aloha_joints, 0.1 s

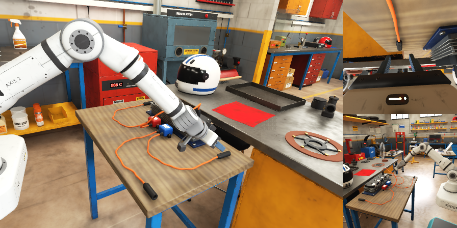R joints 11 50 84 100 14 66, 842 -95 75, 76 10 -65, -14 99 -2, 52. Torso joints 453. Base. Camera 338 -698 530, 40 82 -41, 91 -41 8
[0.188, 0.877, 1.463, 1.745, 0.241, 1.158, 0.47, 0.453, 0.000, 0.000, 0.000]

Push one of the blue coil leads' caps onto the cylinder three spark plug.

[0.189, 0.902, 1.443, 1.791, 0.246, 1.136, 0.47, 0.453, 0.000, 0.000, 0.000]
